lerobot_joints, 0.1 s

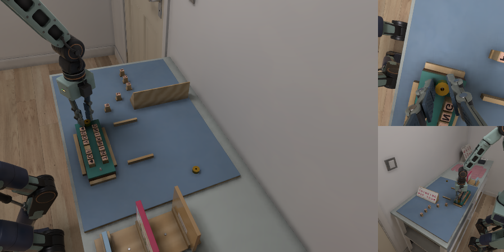R joints 5 21 19 131 -14 30 -95, 377 76 69, 0 0 -100, 87 50 0, 23. Torso joints 336. Base. Camera 351 -670 781, 37 59 -72, 90 -42 11
{"j1.pos": 4.8, "j2.pos": 21.0, "j3.pos": 19.2, "j4.pos": 130.8, "j5.pos": -14.1, "j6.pos": 30.1, "j7.pos": -94.5, "grip.pos": 17, "t1.pos": 336.4, "forward.pos": 0.0, "left.pos": 0.0, "turn_left.pos": 0.0}

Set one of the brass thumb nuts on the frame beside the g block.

{"j1.pos": 2.8, "j2.pos": 21.2, "j3.pos": 16.9, "j4.pos": 131.2, "j5.pos": -13.2, "j6.pos": 28.7, "j7.pos": -93.8, "grip.pos": 11, "t1.pos": 336.2, "forward.pos": 0.0, "left.pos": 0.1, "turn_left.pos": 0.0}
